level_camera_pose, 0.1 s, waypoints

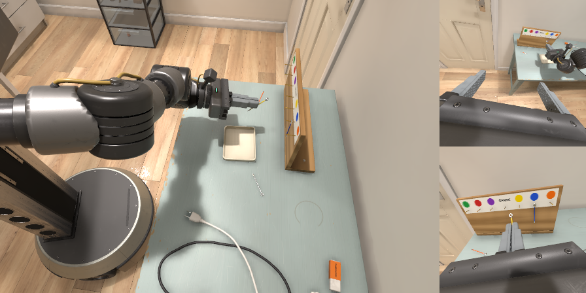R 94 516 479, 98 18 0, 1 -8 -100, 1. L -225 311 848, 74 62 -26, -33 0 -95, 110. Base. Camera 642, 0 84 55, 100 0 0
R524629370598518500501492400001 L444578462574562474467500405110 B500500500

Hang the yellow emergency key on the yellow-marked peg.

R531632366600501490490498401000
